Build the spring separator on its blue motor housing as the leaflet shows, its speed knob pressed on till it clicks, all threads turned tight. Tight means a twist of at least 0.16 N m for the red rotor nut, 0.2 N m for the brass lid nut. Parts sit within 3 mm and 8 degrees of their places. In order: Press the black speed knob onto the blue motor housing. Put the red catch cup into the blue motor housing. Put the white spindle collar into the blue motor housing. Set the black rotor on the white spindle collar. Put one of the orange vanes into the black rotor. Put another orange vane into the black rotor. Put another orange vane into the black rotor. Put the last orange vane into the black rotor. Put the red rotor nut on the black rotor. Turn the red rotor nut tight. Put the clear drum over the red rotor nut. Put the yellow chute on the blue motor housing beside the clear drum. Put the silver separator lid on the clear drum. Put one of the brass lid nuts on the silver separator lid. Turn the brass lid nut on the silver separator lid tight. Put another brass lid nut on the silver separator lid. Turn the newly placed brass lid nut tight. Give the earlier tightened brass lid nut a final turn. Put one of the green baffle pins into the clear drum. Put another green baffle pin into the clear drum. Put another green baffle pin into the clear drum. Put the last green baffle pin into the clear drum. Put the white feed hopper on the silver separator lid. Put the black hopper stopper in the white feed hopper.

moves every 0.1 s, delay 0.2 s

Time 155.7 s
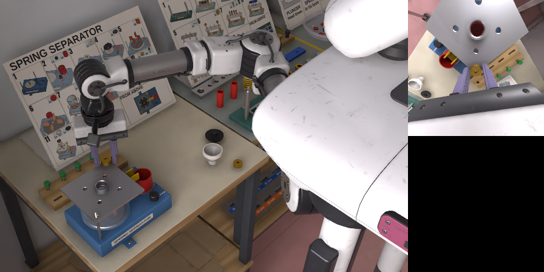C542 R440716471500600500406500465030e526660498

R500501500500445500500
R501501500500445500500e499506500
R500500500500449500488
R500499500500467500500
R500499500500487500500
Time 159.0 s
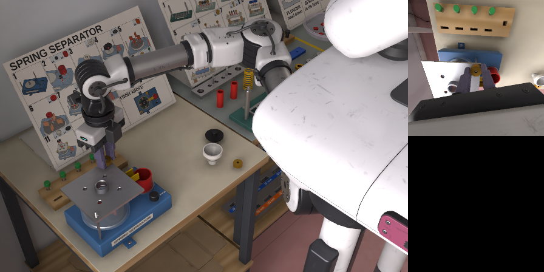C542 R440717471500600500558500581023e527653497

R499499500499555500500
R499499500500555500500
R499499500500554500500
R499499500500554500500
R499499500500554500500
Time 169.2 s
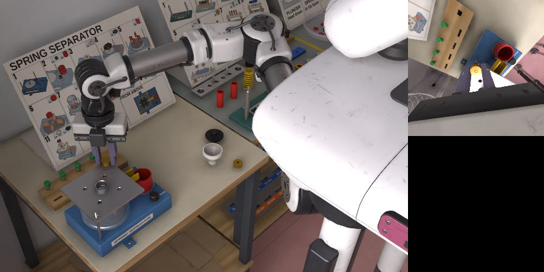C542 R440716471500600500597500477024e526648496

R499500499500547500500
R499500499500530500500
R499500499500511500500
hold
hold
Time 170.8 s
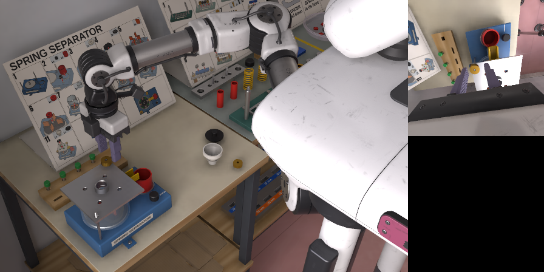C542 R446710473500600500580500440041e533642495

R543507516500461500500e547516505
R543509516500461500500
R542511516500461500500
R542513516501461500500
R542514516501461500500
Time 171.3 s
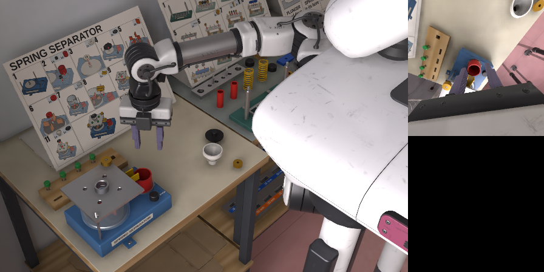C542 R469714481500600500600500506041e558649496

R542514516500462499500
R542515516500462499500
R541516515500461500500
R541517515500461500500
R540518515501461499500
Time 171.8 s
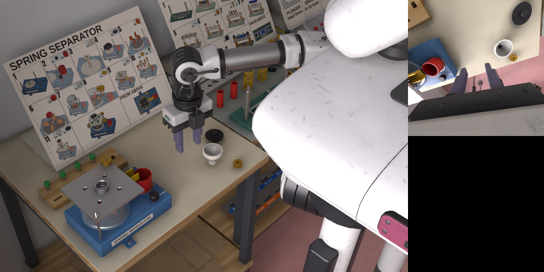C542 R491721489500600500571500571041e582657490

R540520515501461499500
R539521514500461500500
R537523514500462500500
R533524512500464499500
R523522509500471499500
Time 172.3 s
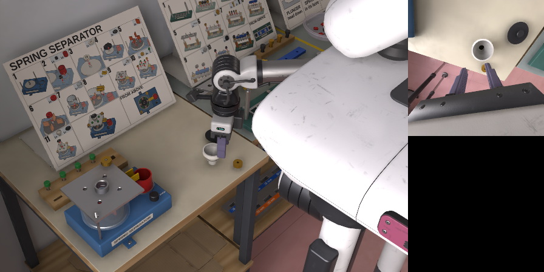C542 R513732496500600500507500600041e601663479

R513517505500480500500
R505510502501490500500
hold
R500500500
Re501505501
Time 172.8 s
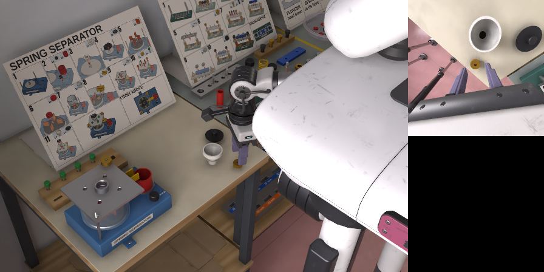C542 R519740498500600500475500597041e605666475

hold
hold
R499508499
R498516498
R499518499
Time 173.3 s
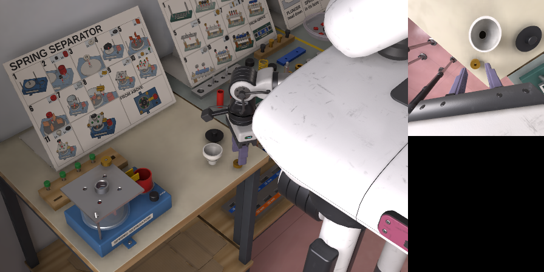C542 R519741498500600500476500597041e605667475

R500515499499500500495
R500508500
R500503500
hold
hold
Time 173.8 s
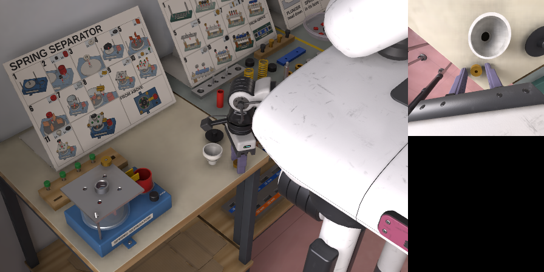C542 R519747498500600500476500597041e605671476

R500500500500500500495
hold
R500500500500500500495
hold
R500500500500500500495
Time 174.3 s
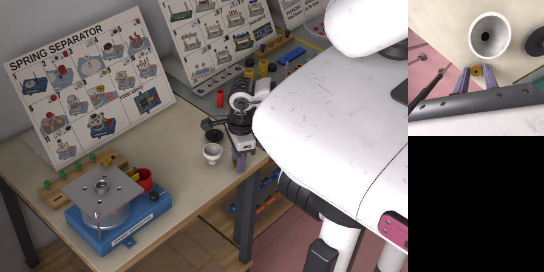C542 R519747498500600500476500597026e605671476

hold
R500500500500500500495
R499498500500499500500
R499490499500494500500
R498481498500487500500
R493470494500478500500
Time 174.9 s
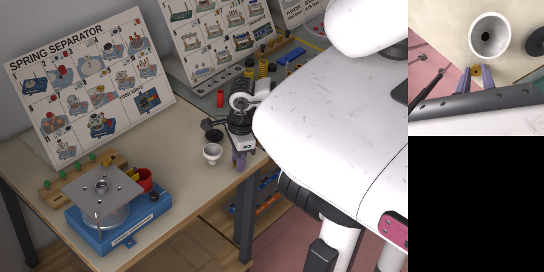C542 R519747498500600500474501597023e605669476

R487462489500470500500
R481461483500466500500
R475464479500464500500
R471469476500464500500
R469473474500464500500
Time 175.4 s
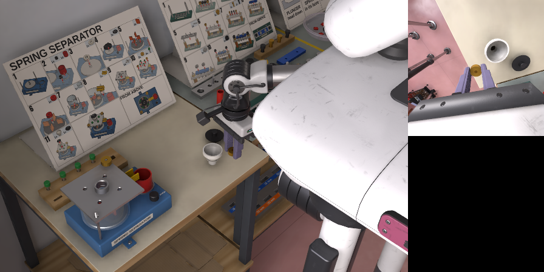C542 R512729492500600500431500573023e600658479

R468476472499464500500e468495519
R466478471499464500500
R465481470500464500500
R465483470500464500500
R464485469500464500500
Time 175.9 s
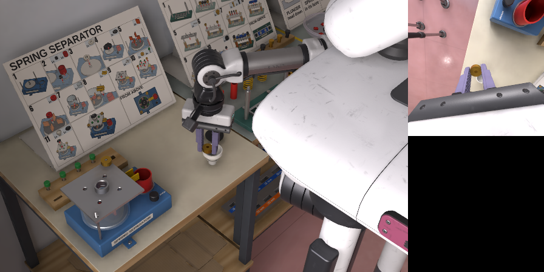C542 R495715478500600500401500513023e582654490

R463487469500464501500
R463489469500464501500
R464490469499464500500
R463491468499464500500
R463493468500464500500
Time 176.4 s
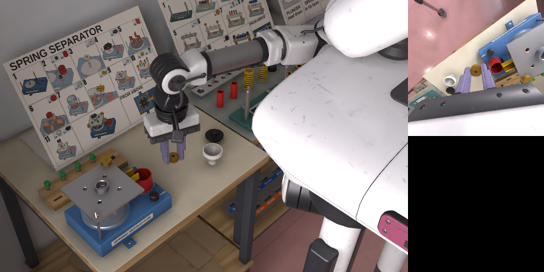C542 R477709463500600501411500454023e561652496

R463495468500464500500
R463497468500464501500
R463500467500464501500
R463503468500464501500
R465507470500466500500
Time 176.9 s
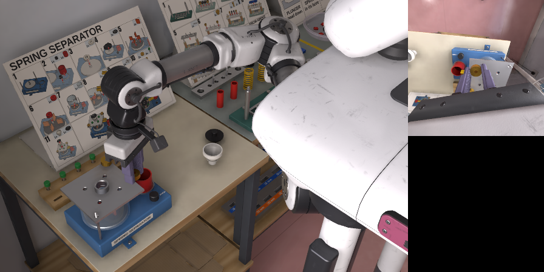C542 R455705445500600500466500406023e526653497

R470512474500469500500
R480514483500476501500
R489513491500484501500
R496508497500492501500
hold
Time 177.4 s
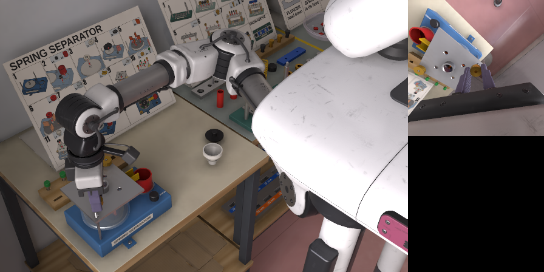C542 R440710433500600500518500402023e508656492

hold
hold
R501503500
R501506500500500499500
R501507500
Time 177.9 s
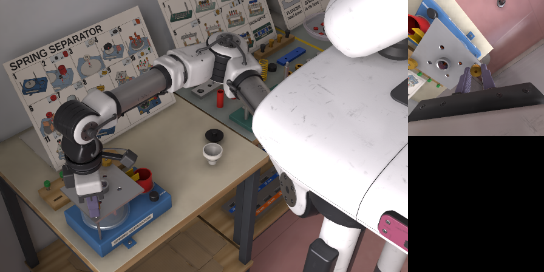C542 R439712432499600500525500403023e507658491

R500506500
R500507500
R500508501
R500506501
hold
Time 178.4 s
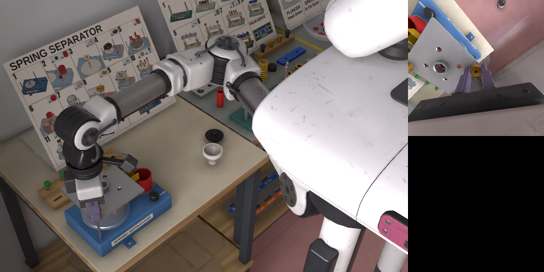C542 R439716432500600500525500403023e507660492

hold
R500502500500523500492
R500502500500546500500
R500502500500556500500
R500502500500556500500
R500502500500556500500
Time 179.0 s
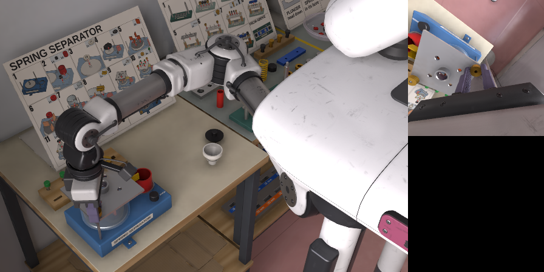C542 R439716432500600500482500402023e507658491

R500502500500557500500e501497500
R500502500500557500500
R500502500500557500500
R500502500500557500500
R500502500500556500500
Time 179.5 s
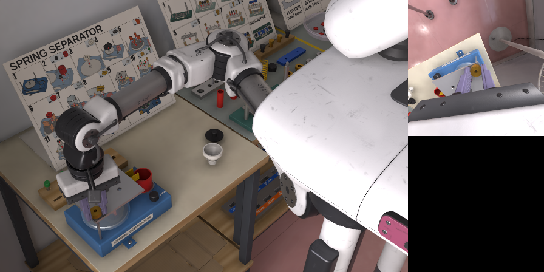C542 R440716432500600500406500465023e508655491

R499502500500556500500
R499502500500557500500
R499502500500557500500
R499502500499557500500
R499502500499557500500
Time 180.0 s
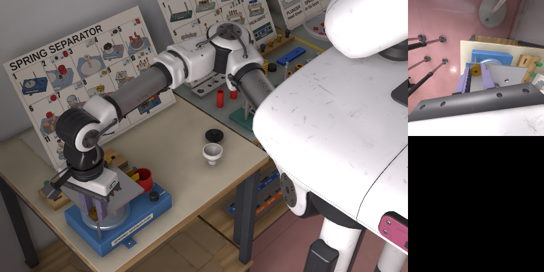C542 R440716432500600500422500563023e508649490

R499502500500557500500
R499502500500556500500
R499502499500556500500e499491497
R499502500500557500500
R499502500499557500500
